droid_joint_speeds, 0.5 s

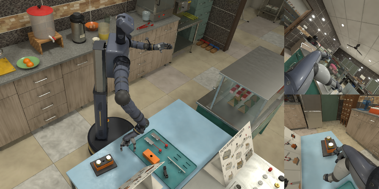R joints -18 98 -40 106 -112 77 39, 151 -628 896, 2 -52 -85, -100 0 -2, 49, tips 15 3 124, 15 90 125, 7 43 74, -10 40 66, -21 39 59. L joints -32 53 17 120 23 19 109, 463 314 1170, 50 -86 8, -80 -50 -33, 96, tips 15 12 123, 21 -106 124, 4 -106 125, -13 -107 122, -28 -104 102. Torso joints 795. Base. Camera 115 -1612 2308, 7 74 -67, 100 -1 9

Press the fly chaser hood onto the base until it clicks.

[0.07, -0.18, 0.23, -0.05, -0.32, 0.14, -0.67, 0.49, 0.000, 0.000, 0.000, 0.000, 0.000, 0.000, 0.000, 0.000, 0.000, 0.000, 0.000, 0.000, 0.000, 0.000, 0.000, 0.00, 0.00, 0.00, 0.00, 0.00, 0.00, 0.00, 0.00, 0.000, 0.000, 0.000, 0.000, 0.000, 0.000, 0.000, 0.000, 0.000, 0.000, 0.000, 0.000, 0.000, 0.000, 0.000, 0.000, 0.000, 0.000, 0.000]
